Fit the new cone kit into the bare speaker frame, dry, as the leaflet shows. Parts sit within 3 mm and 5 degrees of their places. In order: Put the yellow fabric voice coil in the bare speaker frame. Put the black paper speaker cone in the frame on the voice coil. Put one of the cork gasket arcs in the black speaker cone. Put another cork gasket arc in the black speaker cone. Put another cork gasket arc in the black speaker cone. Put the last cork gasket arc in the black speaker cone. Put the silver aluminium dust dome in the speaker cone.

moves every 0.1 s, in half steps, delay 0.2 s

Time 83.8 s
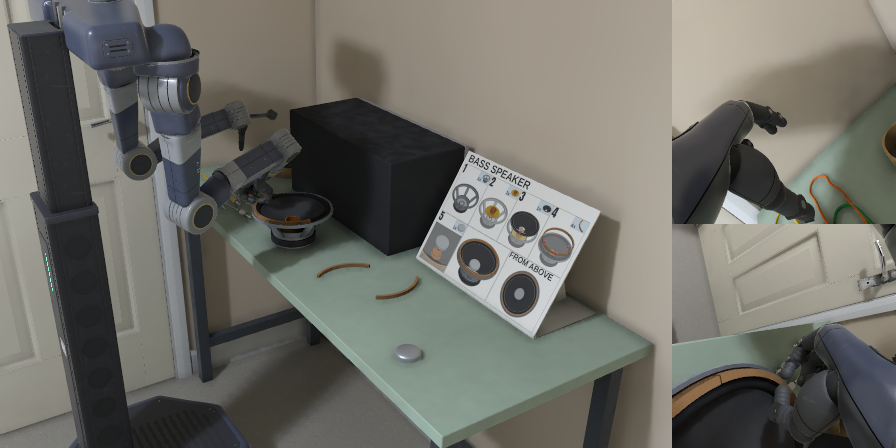C526 R446706719514592537407500536003t517532606i519557607m507544568r490541561l478541555e417673638 L425687808491586551515551416094t515508624i524399625m506399625r490460566l478461559e368674718

R499498498m500500505
R499496498m500499503r500500502l500500502
Rm500500502r500500502
R499494498m500500502r500500502
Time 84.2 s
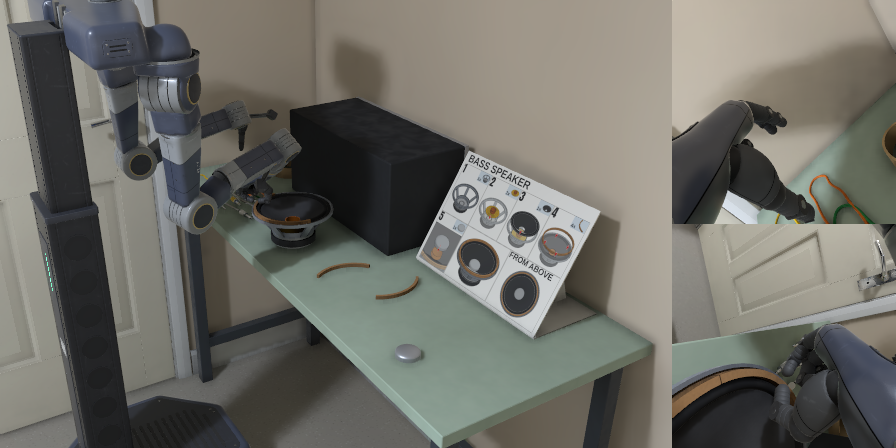C526 R446706719514592537407500536003t517534606i518560608m507543572r490541563l478540557e417673638 L425687808491586551515551416094t515508624i524399625m506399625r490460566l478461559e368674718

R499492498r500500502
R498486499l501499501
R497480497r500499501
R499468496
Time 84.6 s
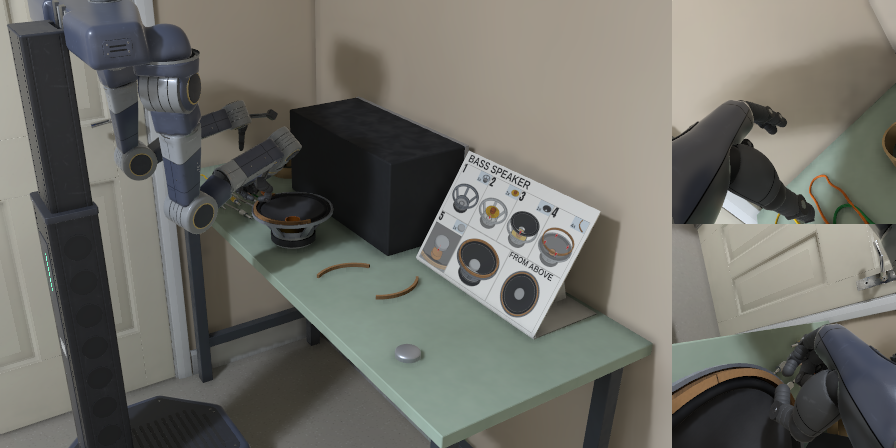C526 R446704719514592537407500536003t517534606i518560608m507543574r490541566l478540558e417673639 L425687808491586551515551416094t515508624i524399625m506399625r490460566l478461559e368674718

R499462498l500499501
R499474498
R499492498
hold
